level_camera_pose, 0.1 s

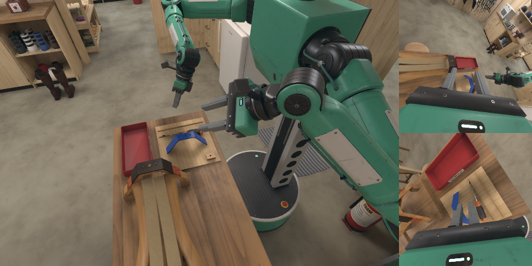R -122 598 739, -33 91 -24, 14 30 94, 14. L 5 341 370, -78 54 32, 12 -38 92, 44. Base. Camera 798, -2 73 68, 100 3 0
R469649435467591476514530594014 L501585342422554532512462592044 B500500500

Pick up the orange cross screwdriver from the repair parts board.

R469650435467591476513530594014
